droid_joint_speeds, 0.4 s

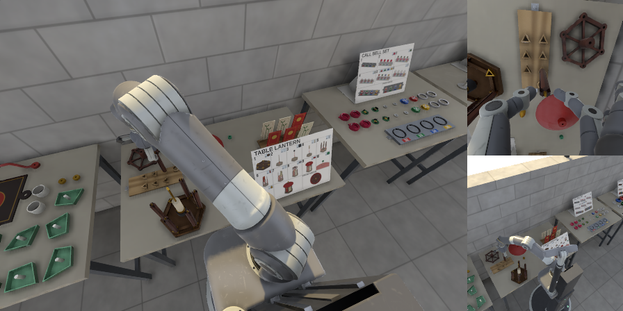R joints -36 48 -11 81 -7 58 9, 642 314 957, 7 -1 -100, 100 -1 7, 33, tips 0 -29 176, 30 124 157, 0 27 178, -30 125 157. Torso joints 821. Base. Camera 9 133 1681, 55 -19 -81, -33 -95 0

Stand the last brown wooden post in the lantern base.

[0.00, 0.03, 0.01, 0.03, 0.03, -0.10, 0.03, 0.98, 0.000, 0.025, -0.001, 0.000, 0.000, 0.000, 0.000, -0.030, -0.002, 0.000, 0.000, 0.000, 0.000, 0.000, 0.000, 0.000]
